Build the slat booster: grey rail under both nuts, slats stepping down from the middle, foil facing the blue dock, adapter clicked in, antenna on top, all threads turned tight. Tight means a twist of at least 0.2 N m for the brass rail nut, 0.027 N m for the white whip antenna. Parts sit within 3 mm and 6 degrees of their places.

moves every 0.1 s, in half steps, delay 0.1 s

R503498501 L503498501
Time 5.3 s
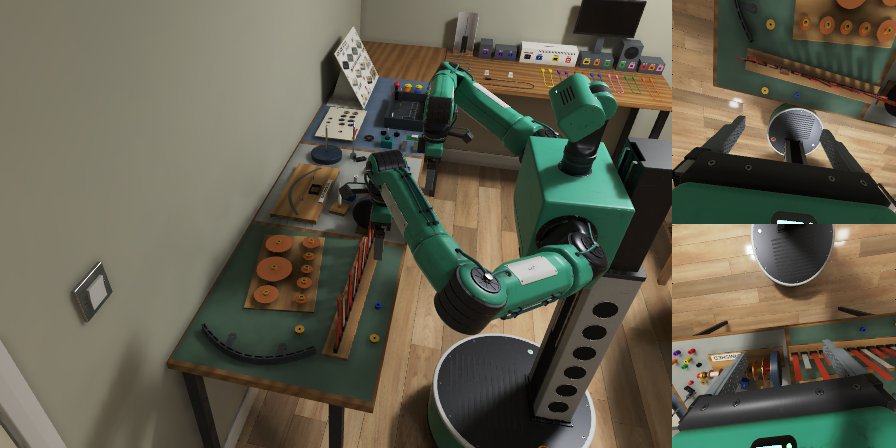C538 R570711572500600499482499402110e595671661 L528707492500600500517500598110e560665406

B503503503
B509510509
B518520518
B526530526
B533538533
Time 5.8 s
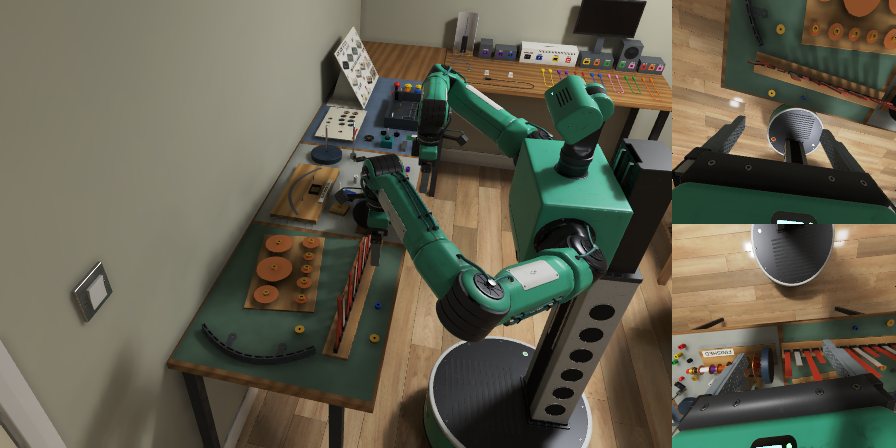C538 R557711559500600499488499401110e580671650 L520707476500600500511500599110e557665394

B537543539
B540546542
B540547542
B539545540
B535541537
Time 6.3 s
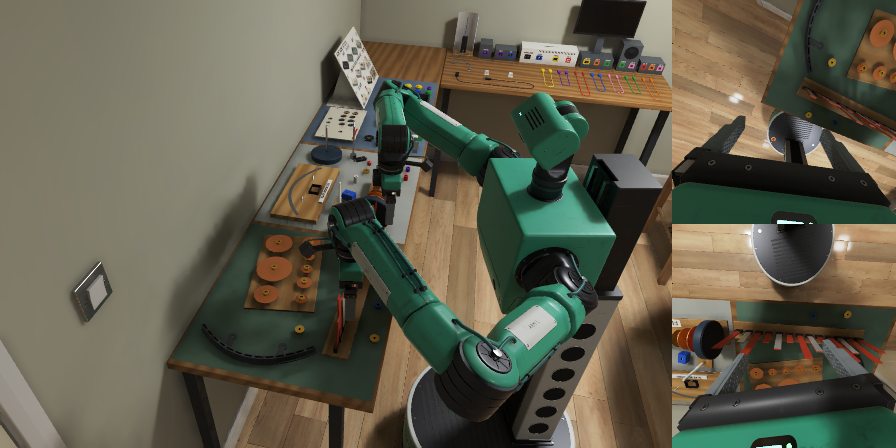C538 R528711520500600499503499400110e537671615 L504707432500600500496500600110e554665358

B530534532
B523526524
B515517515
hold
hold
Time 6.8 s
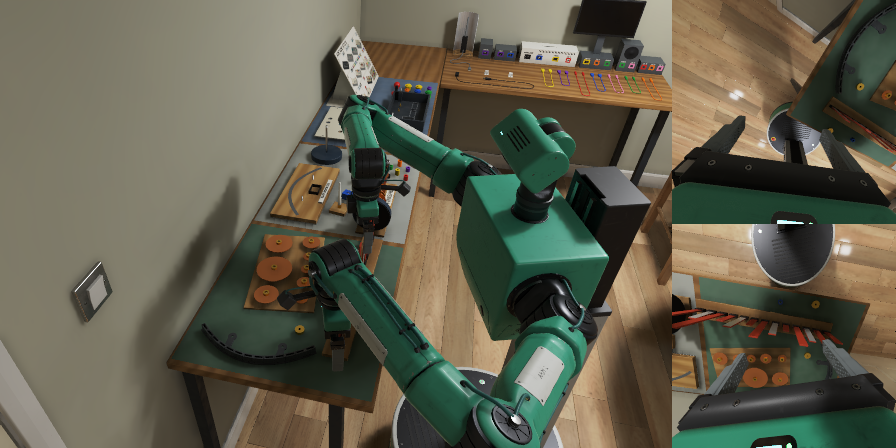C538 R518711502500600500510500400110e518671595 L500707413500600501490499599110e554664340

hold
hold
hold
hold
hold
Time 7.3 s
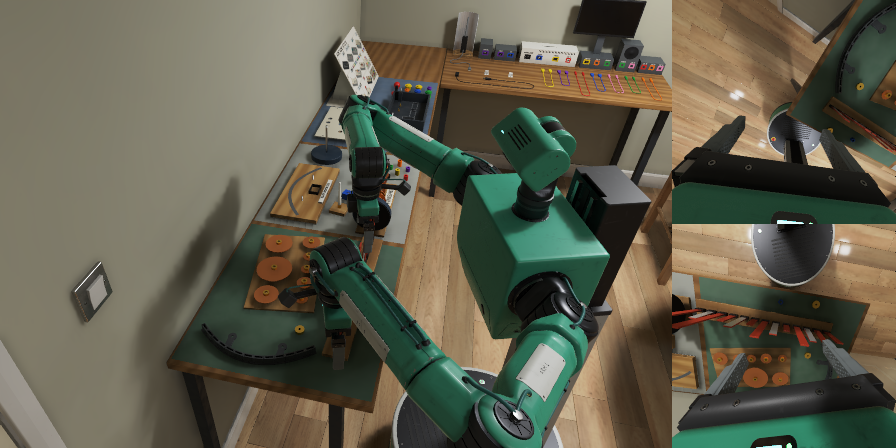C538 R518711503500600499510499400110e518671595 L500707414500600500490500599110e554665340

hold
R486512493500502500460
R464528478500504500460
R441544462500508500460
R426556453500510500460
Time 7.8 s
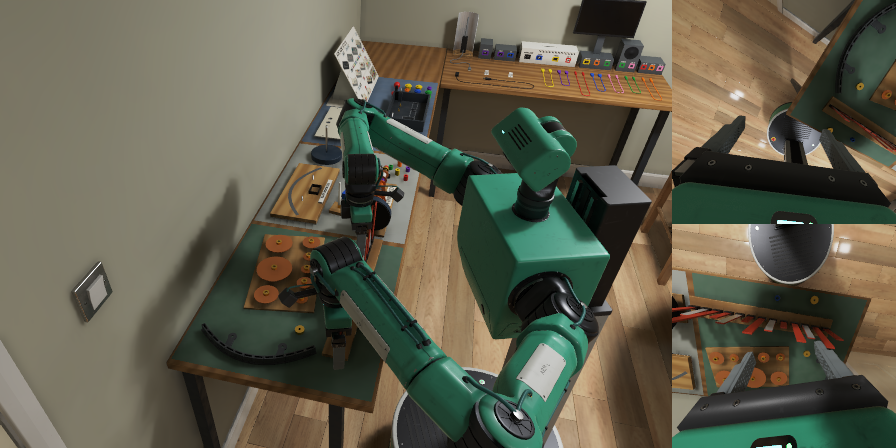C538 R511716499501600499506499400069e514674591 L500707415500600500490500599110e554665340

R416564450500512500467e466530448
R412564448499512503500e467528443
R414564447499512503500e467532440 L503498501
R414566447499512503500e469536439
R412566448499512503500e471536435
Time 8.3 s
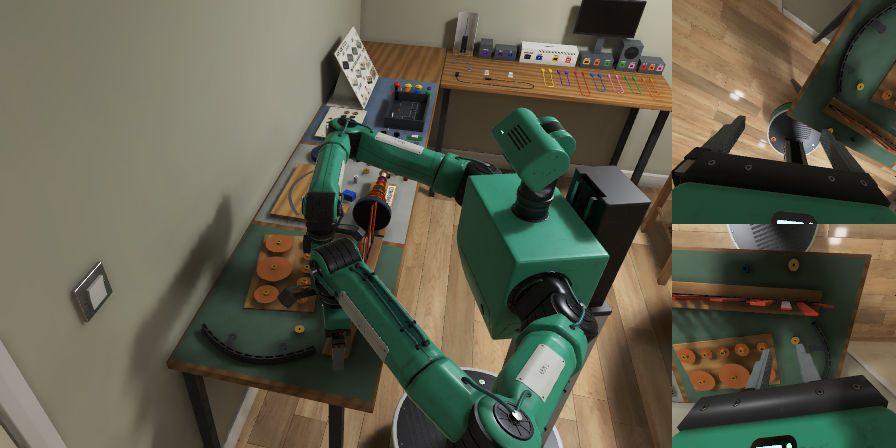C538 R487734484501600500495500400036e506683576 L500707414500600500490500599110e554665340

R411566446498512501500e473538431
R411564446498512501500e477538429
R411564446499510503500e480538422
R412566448499510503500e482536416
R412564448499512503500e486540411
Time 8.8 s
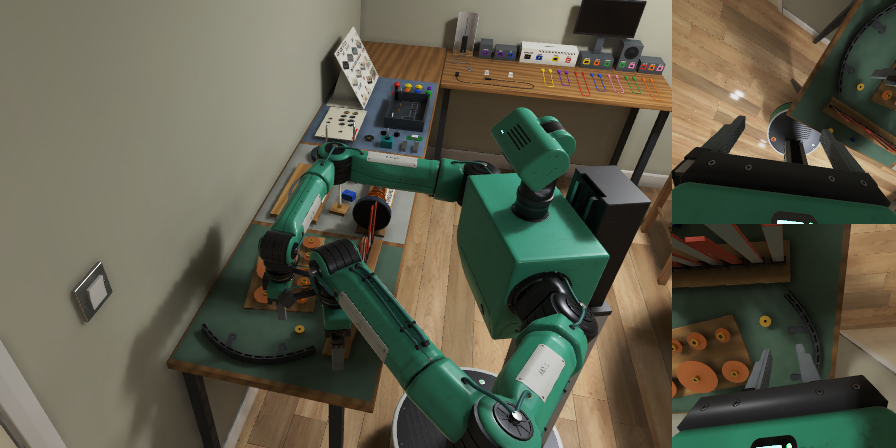C538 R463753470501600500485500401036e499693556 L500707414500600500490500599110e554665340

R414562449499512503500
R420558452499510503500
R440544463499508503500
R460526476499506503500
R479512490
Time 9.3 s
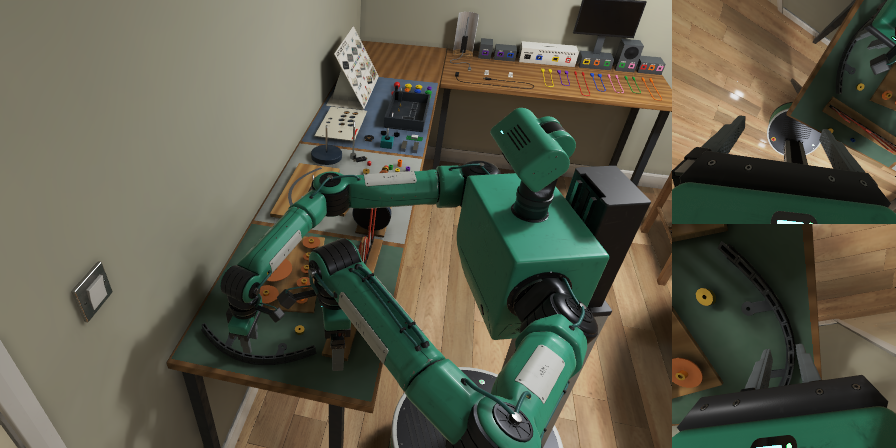C538 R444767459501600501476501403036e499701534 L500707414500600500490500599110e554664340

hold
hold
hold
hold
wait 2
R504494502
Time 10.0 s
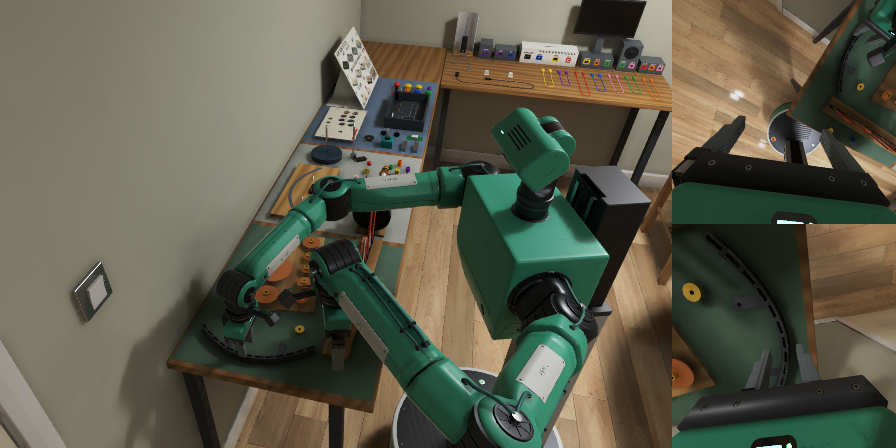C538 R443767458500600500476500403036e499702533 L500707414500600500490500599110e554664340

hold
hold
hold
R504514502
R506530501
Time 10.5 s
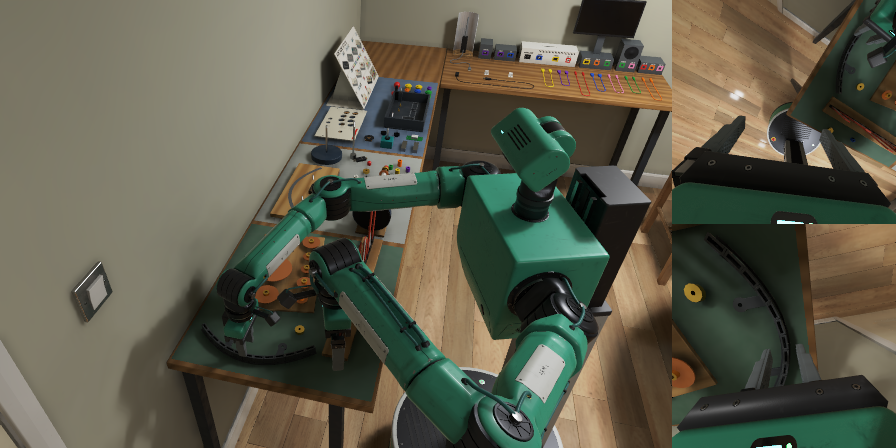C538 R444769458500600500476500403036e499702533 L500707414500600500490500599110e554664340

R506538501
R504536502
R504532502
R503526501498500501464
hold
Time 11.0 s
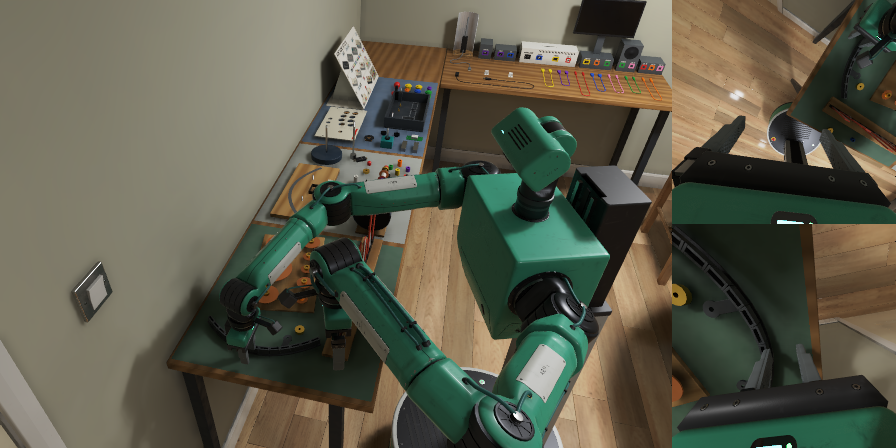C538 R444775459499600501476501403024e499705533 L501707414499600500490500599110e554664340

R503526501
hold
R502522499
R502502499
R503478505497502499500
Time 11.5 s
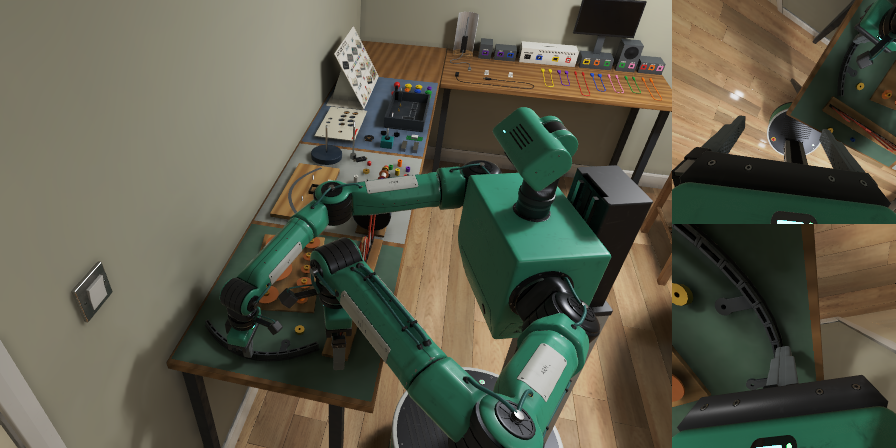C538 R444774459500600501476501403000e499705533 L500707414500600500490500599110e554665340

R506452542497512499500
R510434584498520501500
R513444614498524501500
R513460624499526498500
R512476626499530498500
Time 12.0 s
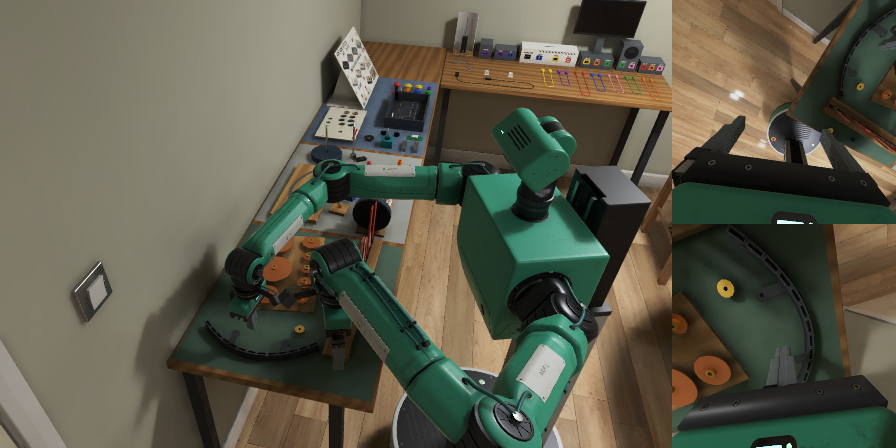C538 R446762480499600500459499409000e500698557 L500707415500600500490500599110e554664340

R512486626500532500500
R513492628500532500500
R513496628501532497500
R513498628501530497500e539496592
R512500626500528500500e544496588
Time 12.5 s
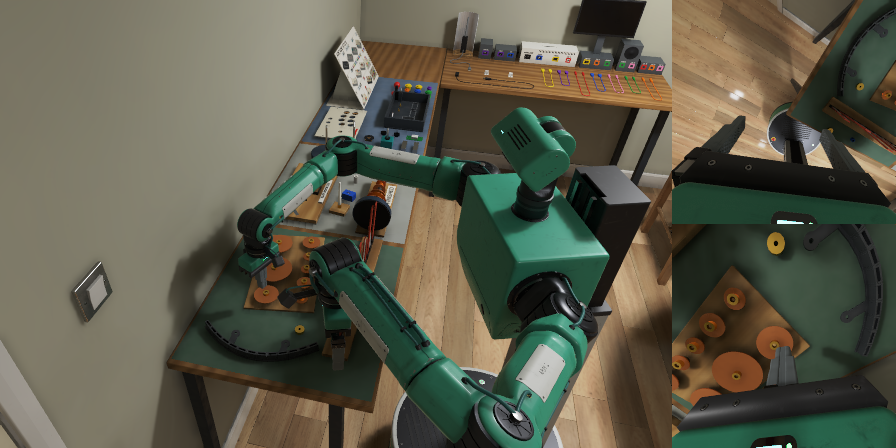C538 R449761518500600499432499426000e509697586 L500707415500600500490500599110e554664340

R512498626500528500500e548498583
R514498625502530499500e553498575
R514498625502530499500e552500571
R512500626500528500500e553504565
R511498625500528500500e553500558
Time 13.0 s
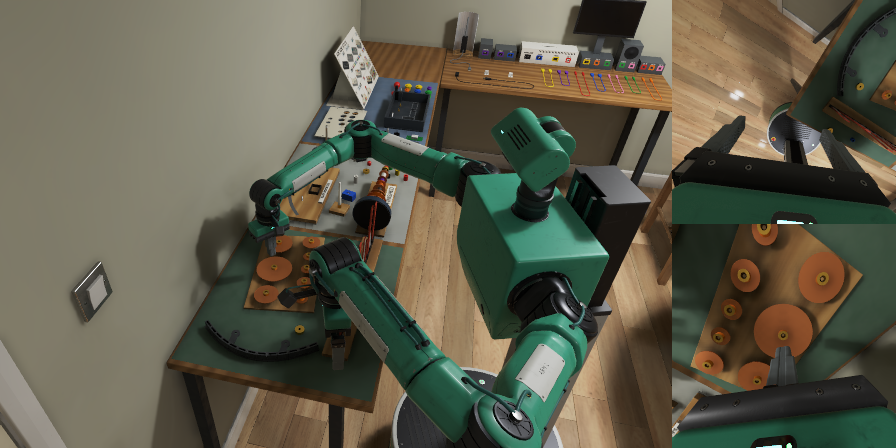C538 R452761549500600500416499445000e524696608 L500707415500600500490500599110e554665340

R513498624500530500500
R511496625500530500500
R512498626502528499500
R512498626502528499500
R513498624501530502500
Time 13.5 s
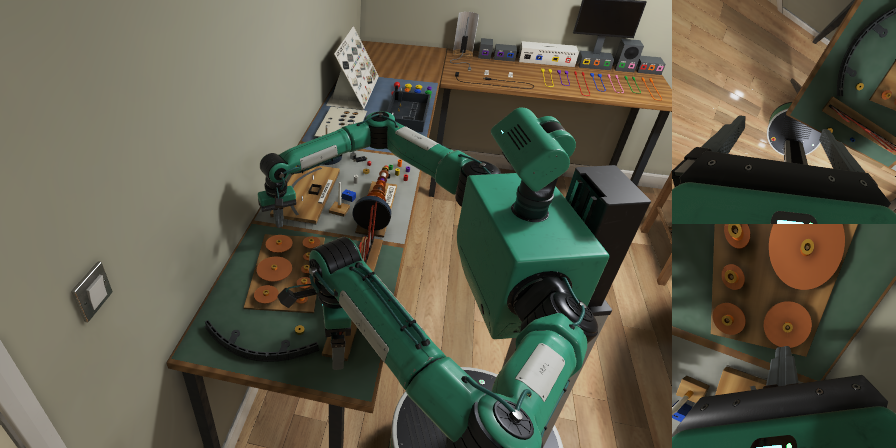C538 R455761587500600500404500473000e540697622 L500707415500600500490500599110e554665340

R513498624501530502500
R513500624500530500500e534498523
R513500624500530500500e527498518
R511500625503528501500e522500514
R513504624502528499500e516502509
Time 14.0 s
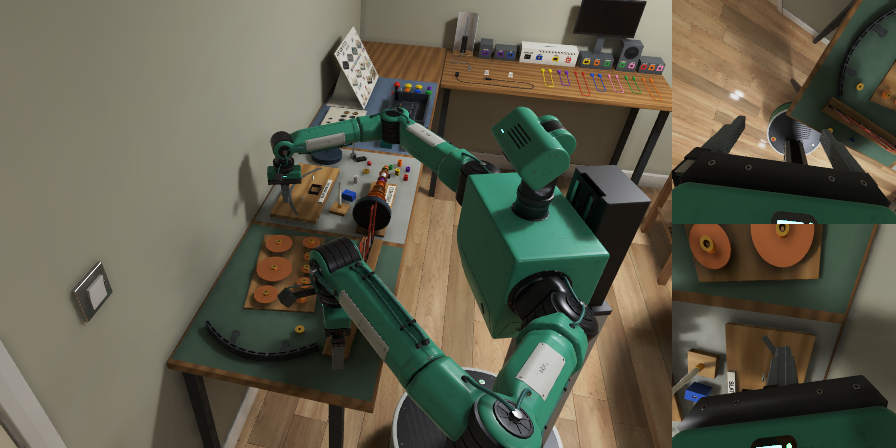C538 R458761621500600500400500500000e551697629 L500707415500600500490500599110e554665340

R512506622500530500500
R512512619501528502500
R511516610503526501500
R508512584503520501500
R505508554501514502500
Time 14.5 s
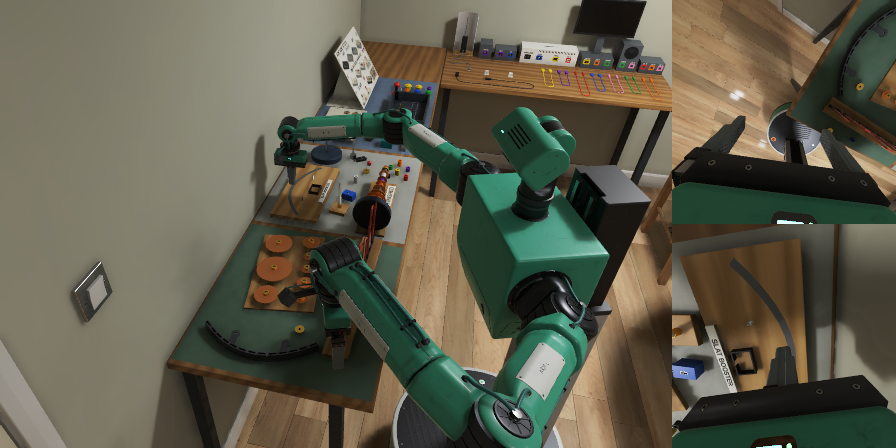C538 R461765648500600500402500522000e552698630 L500707415500600500490500599110e554665340

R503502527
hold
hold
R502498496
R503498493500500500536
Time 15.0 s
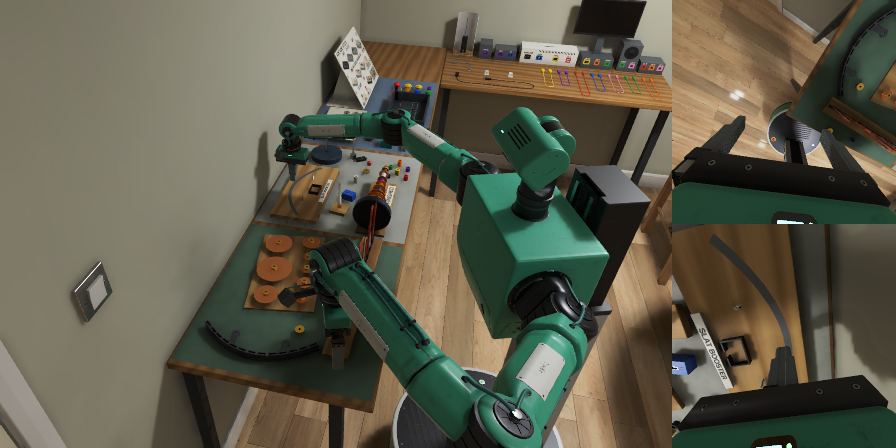C538 R461766652499600500403499525000e552699629 L500707415500600500490500599110e554665340

R501496473500494500500
R498492446500488500500
R495488412500480500500
R494486386500474500500
R493486375500470500500e488490496
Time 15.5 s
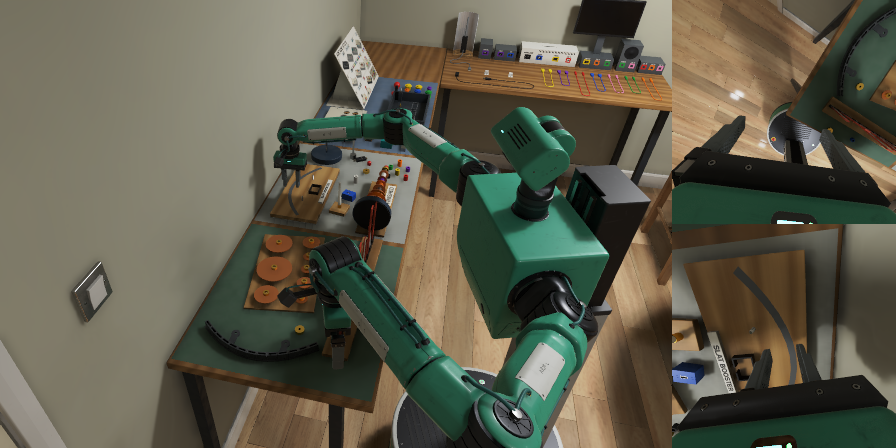C538 R460764634500600500401500511036e553698630 L500707415500600500490500599110e554665340

R491486371500470500500
R493486370500470500500
R494488372500470500500
R493490370500470500500
R491492371499470498500
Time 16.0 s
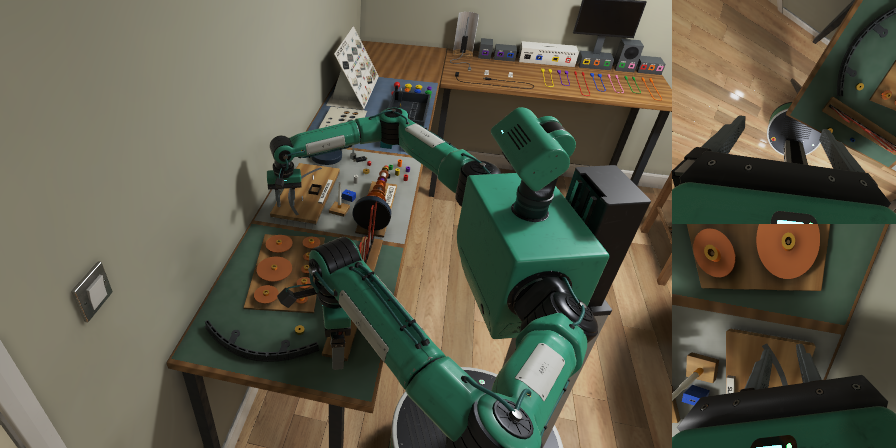C538 R456761596499600501402500480036e546697626 L500707415500600500490500599110e554665340

R493494370499470498500e446496466
R494494372500470500500e446494459
R494494372500470500500e441498455
R492496373500470500500e440500449
R491496371498470501500e438498443
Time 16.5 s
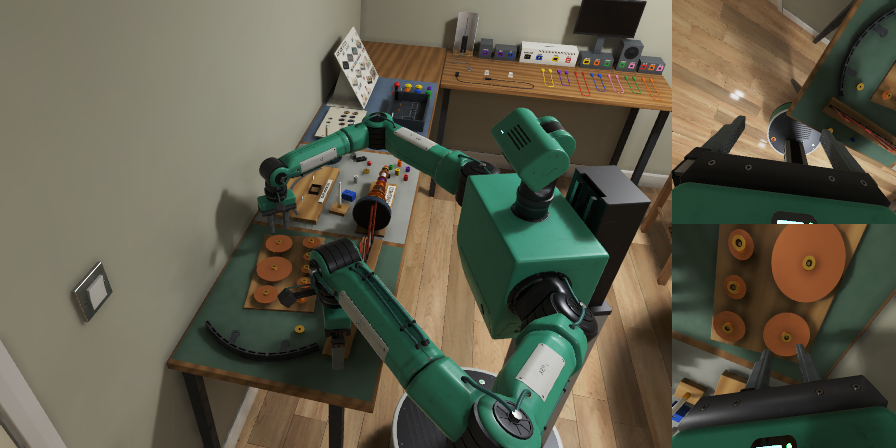C538 R454761561500600501412500453036e532696616 L500707415500600500490500599110e554665340

R491498371498470501500e436500437
R492498373500470500500e437502431
R492498373500470500500e437502424
R493500370500470500500e438506418
R493502370500470500500e441506412
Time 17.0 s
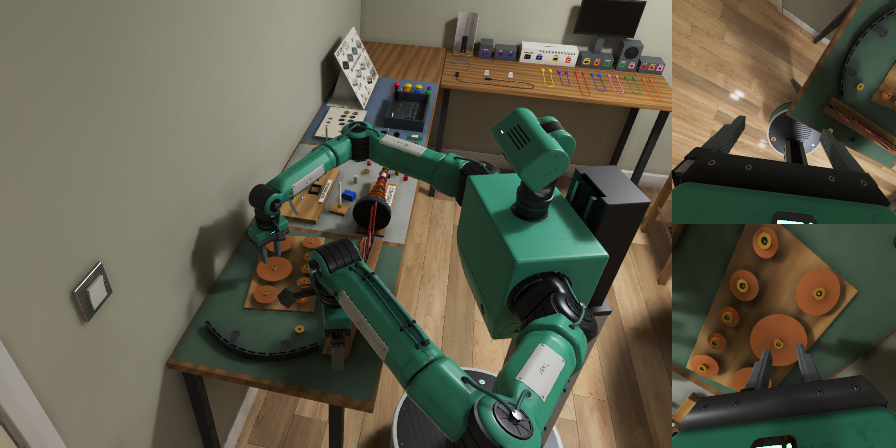C538 R451761526500600501429500430036e515696597 L500707415500600500490500599110e554665340

R492504373500470500500e445506407
R492506373498470501500e449504402
R492508373498470501500e456508397
R492508376500470500500
R492510376500470500500
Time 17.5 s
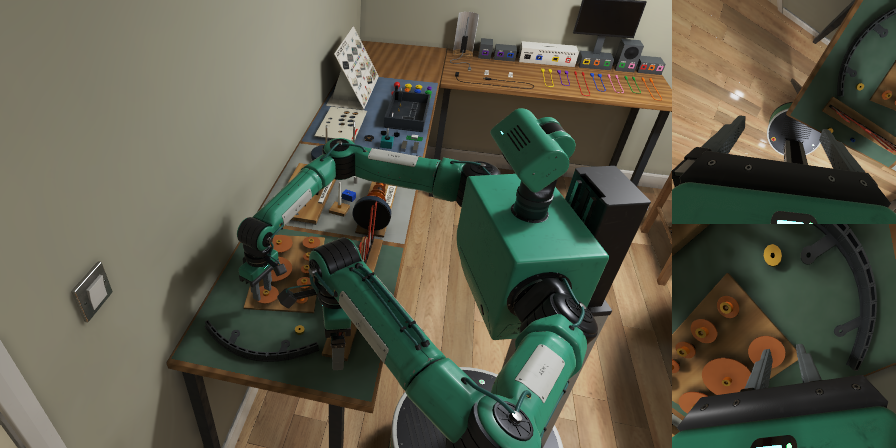C538 R449763495500600501449501414036e503697570 L500707414500600500490500599110e554665340

R492510376498470501500
R493512377498470501500
R494510386500472500500
R495508412500478500500
R497506442498486501500
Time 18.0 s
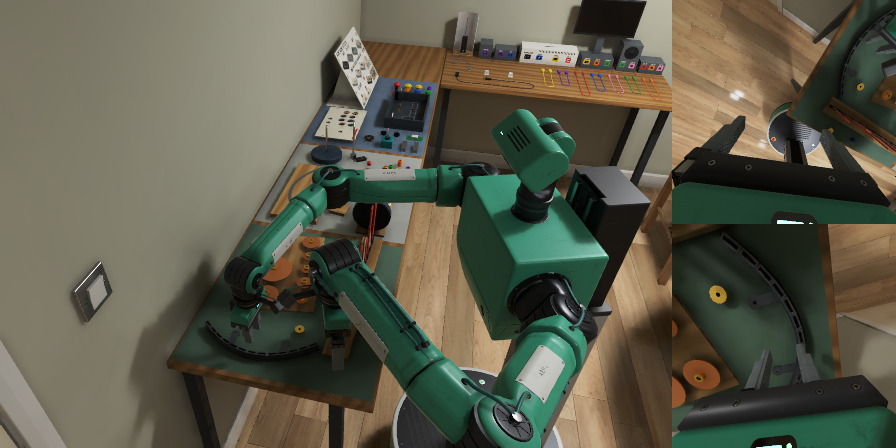C538 R446767464501600501473501404036e498701541 L500707414500600500490500599110e554665340

R499502474
R501498494499498503500
hold
hold
R501514504499500498500
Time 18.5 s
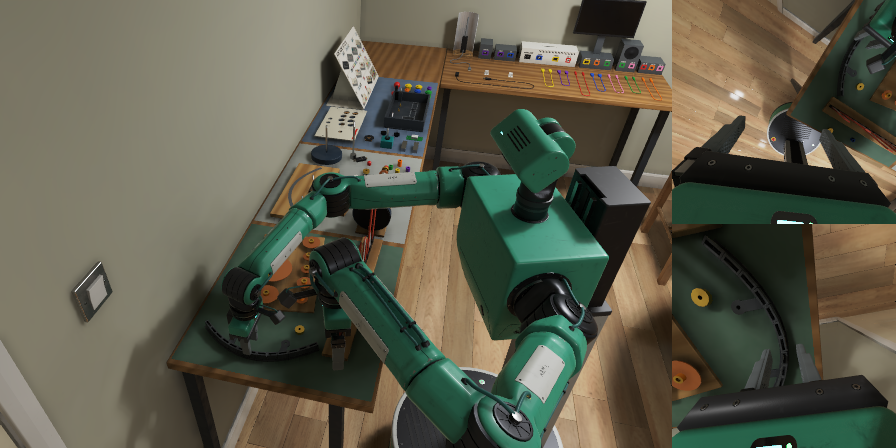C538 R446767460500600500476500403036e498701537 L500707414500600500490500599110e554665340

R500530507
R500538507
R501534504498500501500
R504530502
R502524503
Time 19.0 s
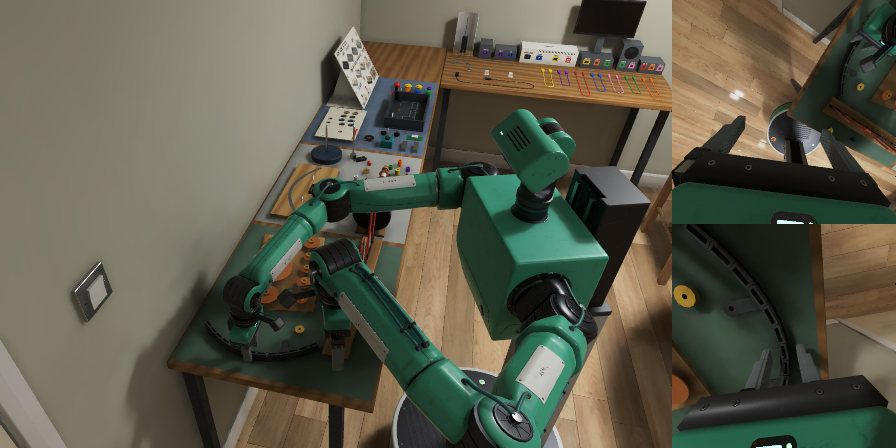C538 R446776461500600500476500403036e499706537 L500707414500600500490500599110e554665340

R501514502
hold
hold
R502498503500500500464
hold
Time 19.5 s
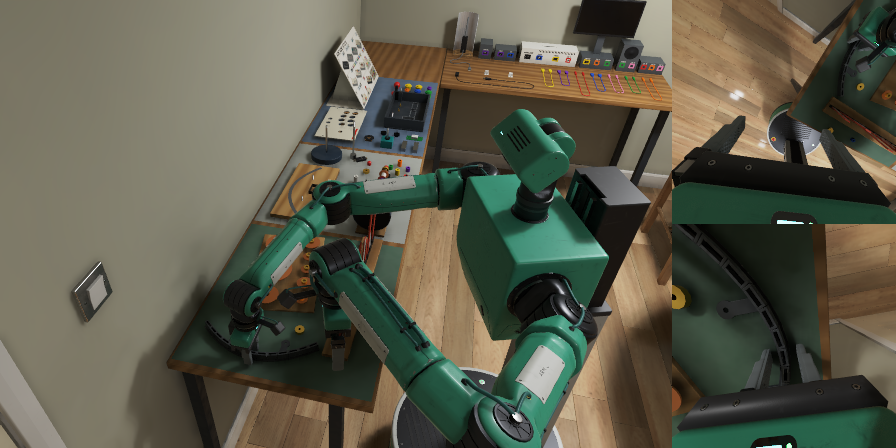C538 R446778461500600500476500403012e499707537 L500707414500600500490500599110e554665340

hold
hold
R502496503
R501482502
R501466502
R503462501
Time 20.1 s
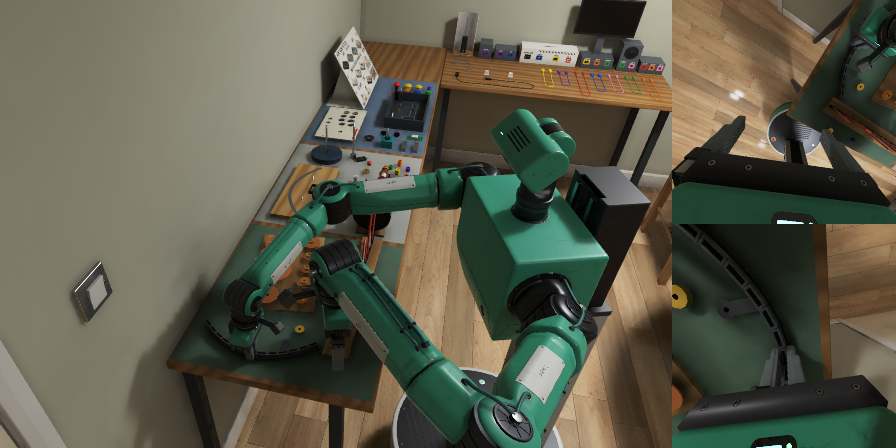C538 R445775461500600500476500403010e499706537 L500707414500600500490500599110e554665340

R504466502
R502478503
hold
R503498501
hold
